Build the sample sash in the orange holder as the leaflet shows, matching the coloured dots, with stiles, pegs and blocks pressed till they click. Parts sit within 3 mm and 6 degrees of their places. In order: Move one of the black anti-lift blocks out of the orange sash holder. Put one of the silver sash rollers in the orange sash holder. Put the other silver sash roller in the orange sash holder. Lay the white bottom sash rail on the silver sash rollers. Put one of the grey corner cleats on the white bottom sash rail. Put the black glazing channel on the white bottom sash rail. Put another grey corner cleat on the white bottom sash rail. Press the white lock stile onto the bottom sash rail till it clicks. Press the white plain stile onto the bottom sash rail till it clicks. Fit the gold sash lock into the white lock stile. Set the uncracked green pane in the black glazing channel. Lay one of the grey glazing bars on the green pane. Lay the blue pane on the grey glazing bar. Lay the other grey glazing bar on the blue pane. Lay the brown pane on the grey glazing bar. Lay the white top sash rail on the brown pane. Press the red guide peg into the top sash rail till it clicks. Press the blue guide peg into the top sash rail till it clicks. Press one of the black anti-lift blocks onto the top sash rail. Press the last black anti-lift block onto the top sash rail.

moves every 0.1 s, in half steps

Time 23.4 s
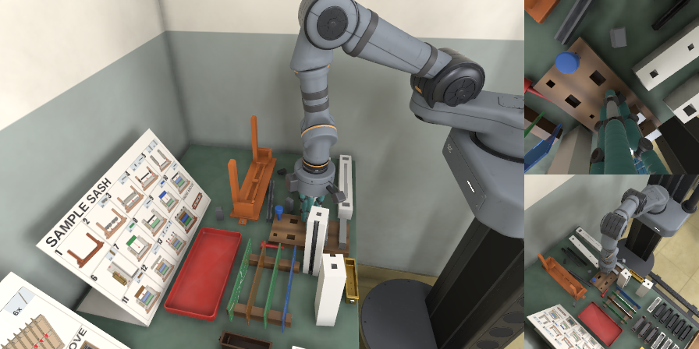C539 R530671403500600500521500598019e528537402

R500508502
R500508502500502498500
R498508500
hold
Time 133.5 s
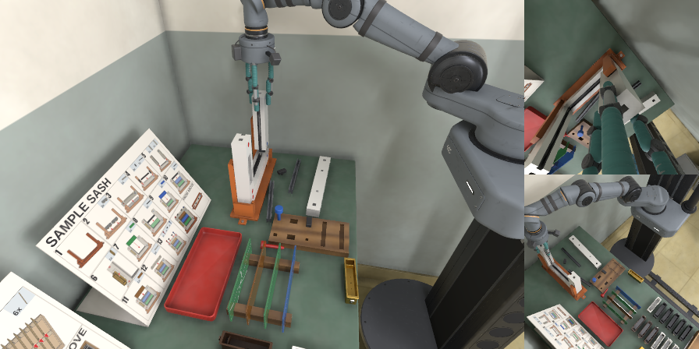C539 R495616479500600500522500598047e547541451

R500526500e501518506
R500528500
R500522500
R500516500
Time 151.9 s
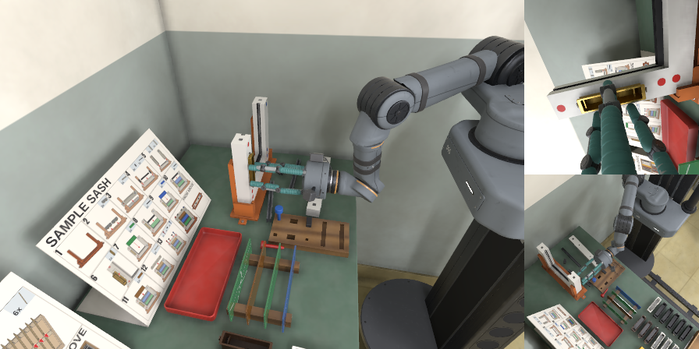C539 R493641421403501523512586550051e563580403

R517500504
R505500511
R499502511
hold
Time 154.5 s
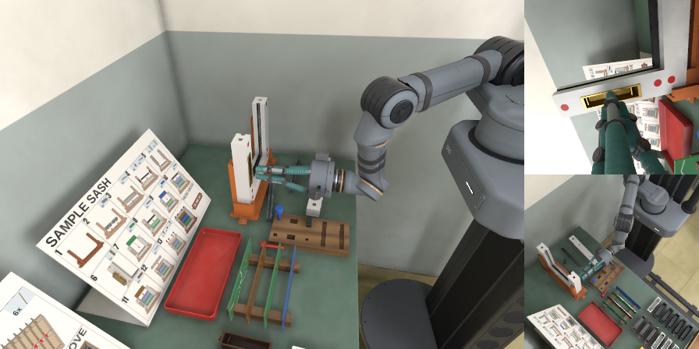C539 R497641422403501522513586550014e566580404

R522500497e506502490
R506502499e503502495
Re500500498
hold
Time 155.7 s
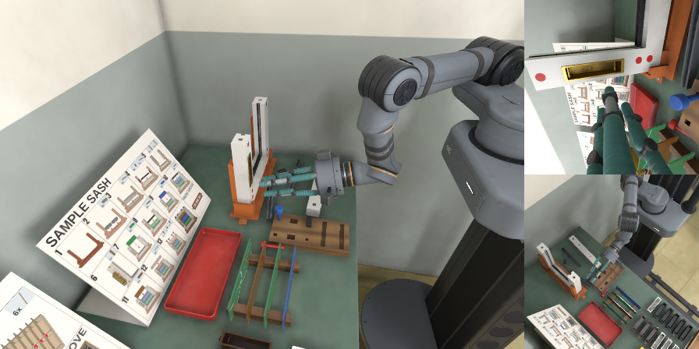C539 R500644409404527509527574562031e559565396

R501512456511482470500
R501512456512480472500
R501512454514478474500e465450482
R499510455514478474500
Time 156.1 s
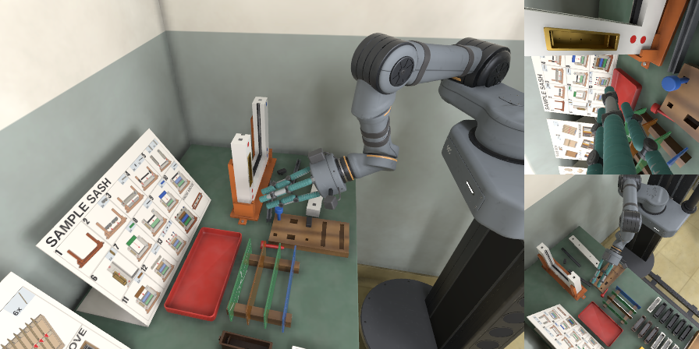C539 R500646399411546499531561573031e553554393

R499512455514478472500
R501512456514478474500
R503510456516478473500
R502508458516478473500e500444500
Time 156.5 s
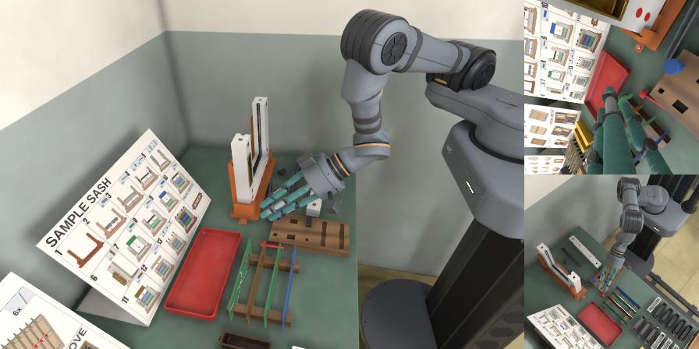C539 R501648390423563492529546584031e547544390

R501510456514478476500e507448504
R504508460514476476500
R504508460516476473500
R500510461516476473500
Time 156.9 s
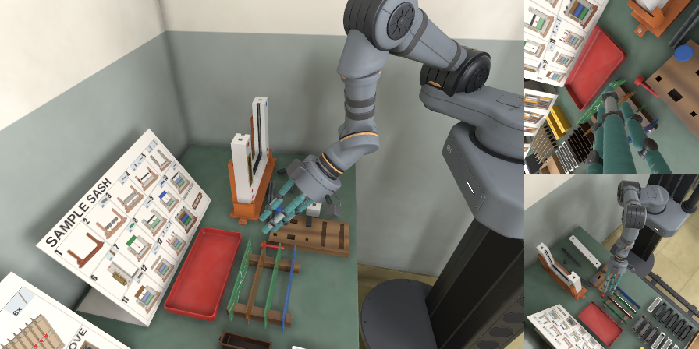C539 R501650381438577488521531593031e546534389

R502510460514478476500
R503508462514478476500
R503508464516476475500
R503508464516476475500
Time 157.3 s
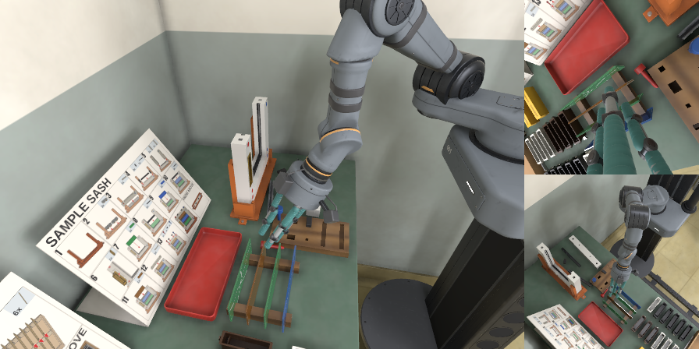C539 R502652373455589488508517598031e543528385

R503510464514476476500
R503508464514478476500
R504508466513478476500
R502506468509480479500
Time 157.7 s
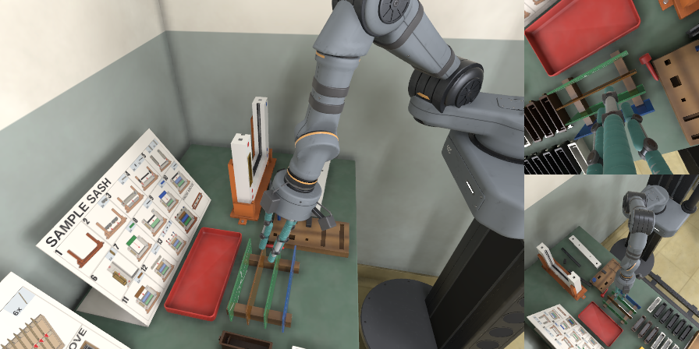C539 R502654365474596492493507600031e539526379

R502506477508484483500
R501504481509486485500
R504506476508484483500
R505508470510480481500
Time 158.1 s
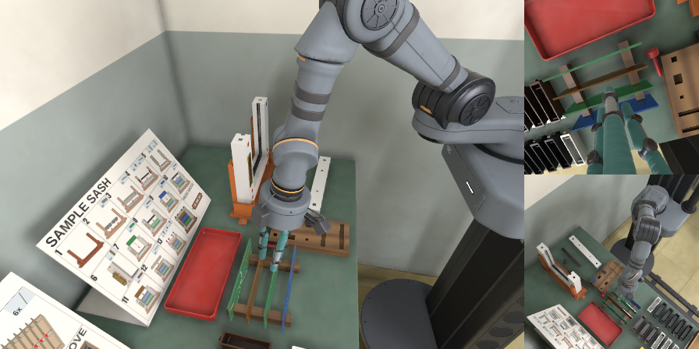C539 R503655360488599494481503598031e533526370

R504508476512482481500
R502504485510486483500
R499502490508490490500
hold
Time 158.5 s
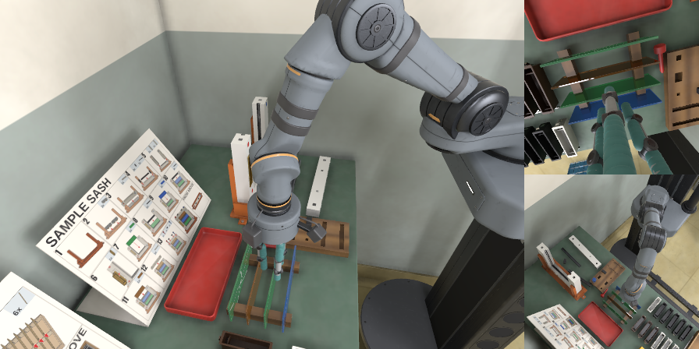C539 R503656355500600500470500595031e531530363

R501500498
hold
hold
R500522500
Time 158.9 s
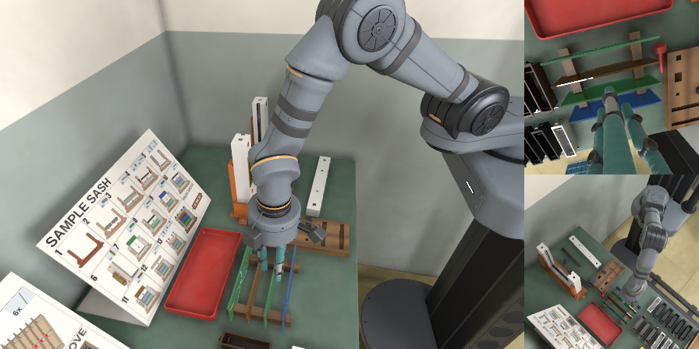C539 R503656355500600501469499595031e531530363

R501544498
R501550498
R498540500
R499522502
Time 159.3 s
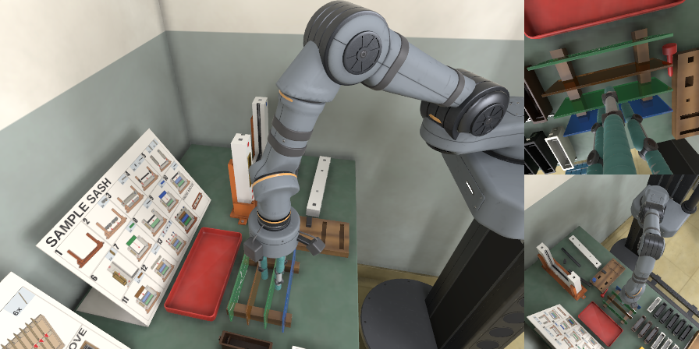C539 R504665355500600501469499595031e527537361

hold
hold
R500500498500500500469
hold
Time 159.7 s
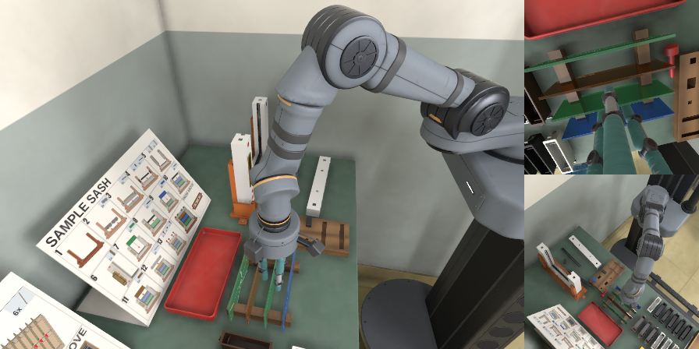C539 R504666355500600501470499595030e527538361

hold
hold
hold
hold
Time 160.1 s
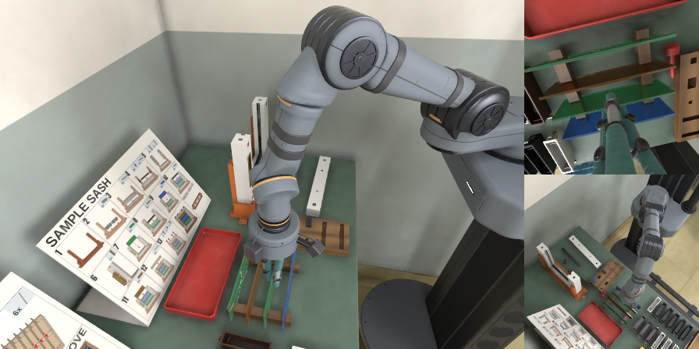C539 R504666355500600501470499595010e527538361

hold
hold
hold
hold
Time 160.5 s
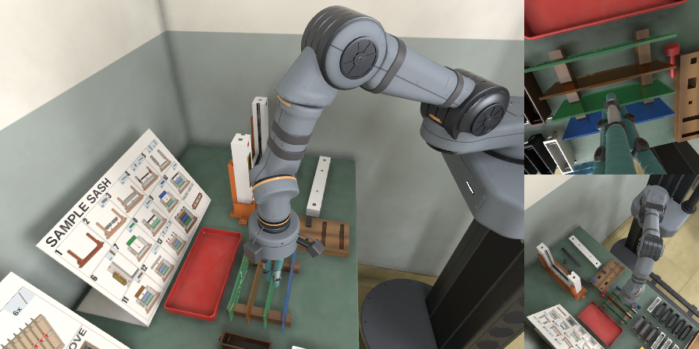C539 R503666355500600501470499595009e527538361

R502470500
R502442501
R501426506
R500426515
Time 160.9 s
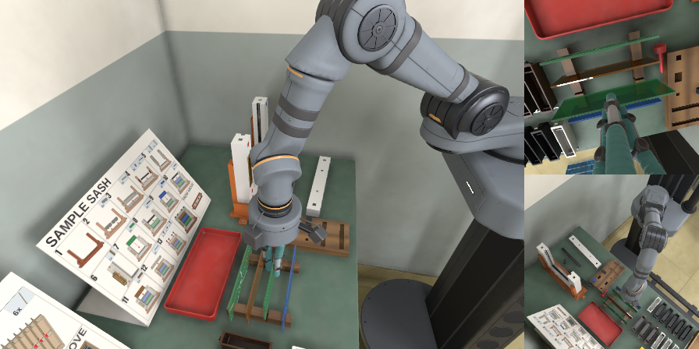C539 R504654356500600501469499595009e531530363

R494430541
R490432568
R490432583
R491432587
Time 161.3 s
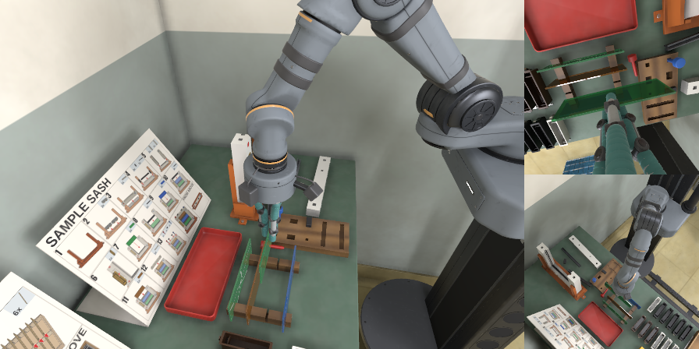C539 R502639370500600500470500595009e537520374

R491432585
R488432583
R488432583
R489432585
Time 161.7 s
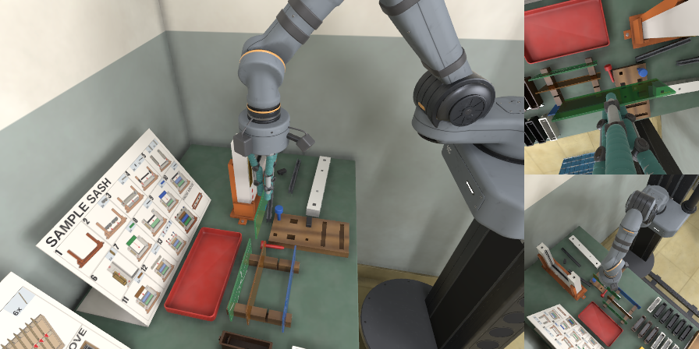C539 R499624388500600500470500595009e544513387

R489430585
R488432583
R488432583
R489432585
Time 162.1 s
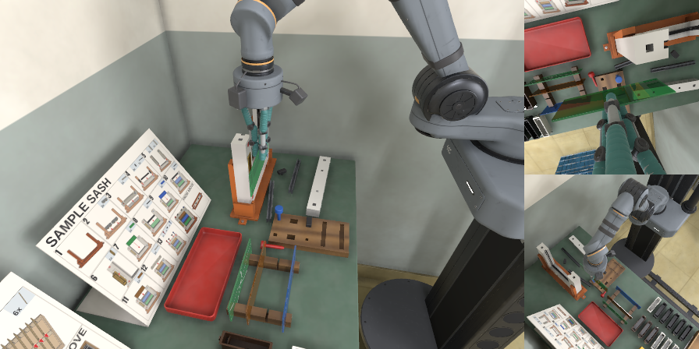C539 R497609406500600500470500595009e549510398

R491432585
R489434585
R487438588
R488448590500500498500
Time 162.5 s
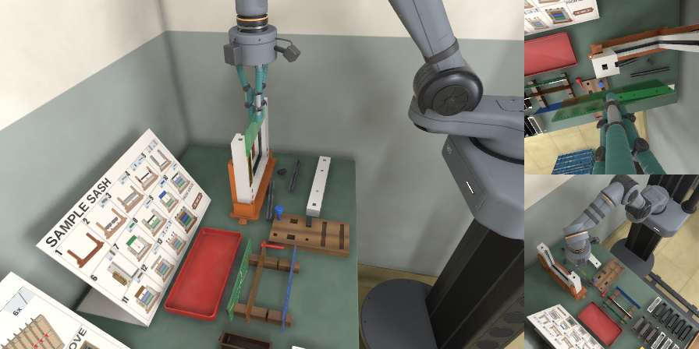C539 R494595425501600500470500595009e551510408

R486470599
R483494605
R485510603
R486518592
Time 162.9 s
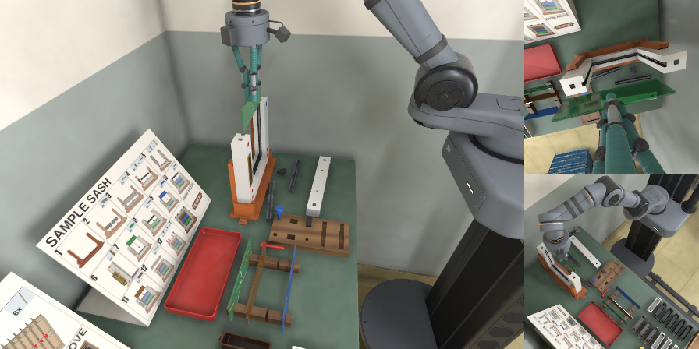C539 R492594447502600499470501595009e545518421

R490524566
R493526537
R497516513
hold
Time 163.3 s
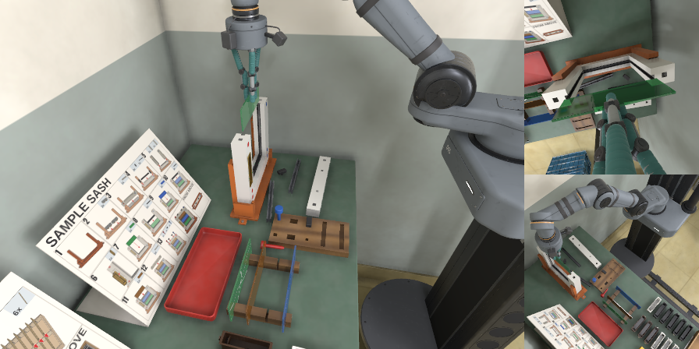C539 R490598454501600500470501595009e542523428

R500500500
hold
R500502500
R500508498
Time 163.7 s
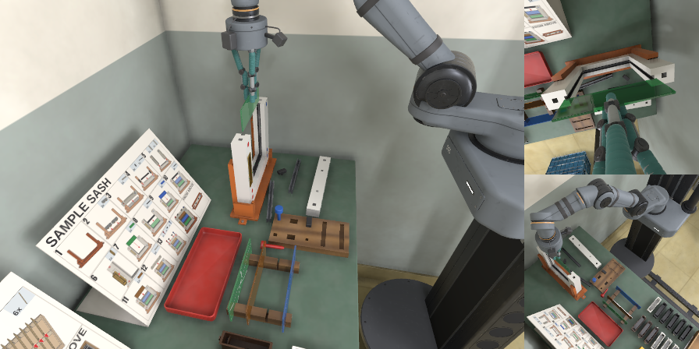C539 R490599454501600500470500595009e543523428

R500518498
R500524498
R500528500
R500542500
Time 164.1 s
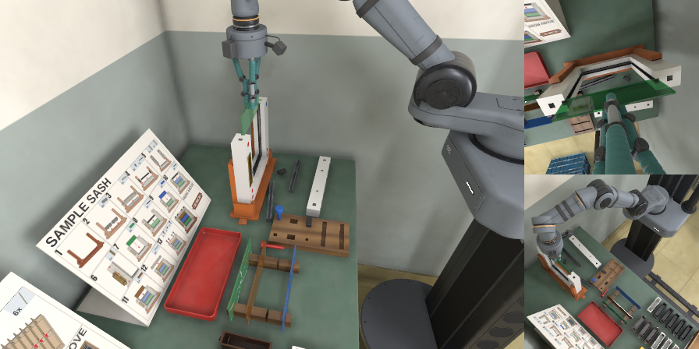C539 R490605454501600500470501595009e542523428

R500556500
R498572500
R498582500
R498588500
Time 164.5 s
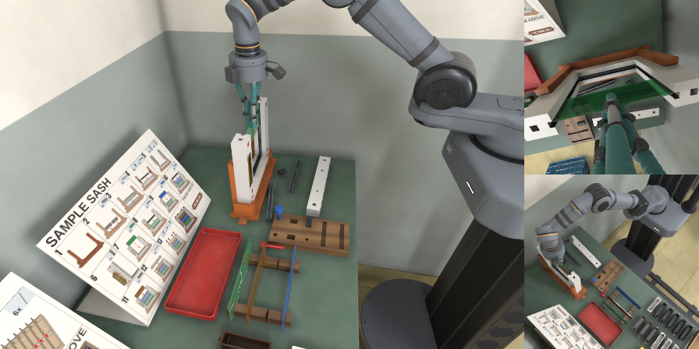C539 R490621454501600500470501595009e540526429

R498588500
R498588500
R498586500
R498574500
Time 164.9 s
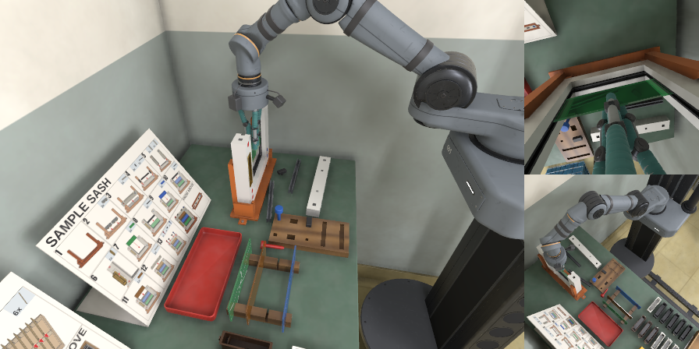C539 R491640454501600500470501595009e535534431

R498556500
R498530500
hold
hold
hold
